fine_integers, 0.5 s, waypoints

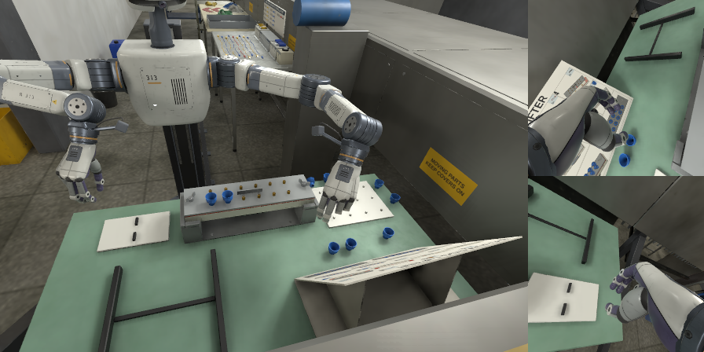R 485 -208 166, -1 1 -100, 92 -38 -1, 26, tips 15 27 125, 24 67 125, 6 68 125, -10 40 66, -21 39 60. L 675 397 178, -1 0 -100, -77 64 1, 42, tips 15 -18 124, 23 -75 125, 6 -75 125, -10 -41 66, -22 -39 59. Base. Camera 1084 97 690, -73 21 -65, 24 97 5
48539,-20759,16571,-26019,-17422,59,2602,1531,2655,12460,2354,6726,12520,625,6789,12509,-987,4005,6561,-2141,3935,5965,67474,39673,17805,13301,-28355,-17,4218,1509,-1815,12399,2346,-7538,12530,589,-7530,12510,-974,-4050,6597,-2167,-3882,5937,0,0,0

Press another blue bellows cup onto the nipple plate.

48560,-20740,16559,-26012,-17419,63,2705,1511,2510,12453,2390,6684,12539,575,6792,12537,-1002,4087,6517,-2124,3952,6011,70071,44386,8134,13397,-28423,-96,4243,1514,-1803,12400,2344,-7556,12532,587,-7548,12515,-981,-4078,6532,-2147,-3884,5942,-18,0,10
